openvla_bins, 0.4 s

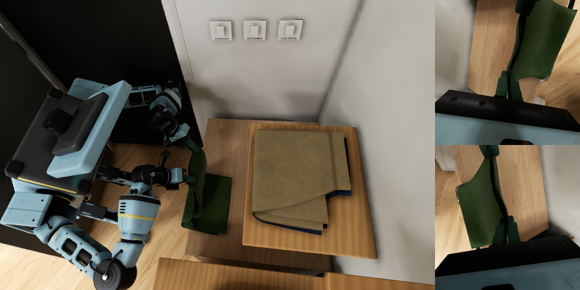R -102 135 1040, 67 17 72, 74 -27 -62, 5. L -93 20 1100, 64 61 47, -73 28 62, 4. Base. Camera 1817, -10 -51 -86

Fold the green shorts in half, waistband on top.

112 133 140 127 133 125 0 112 133 140 127 132 125 0 128 128 128
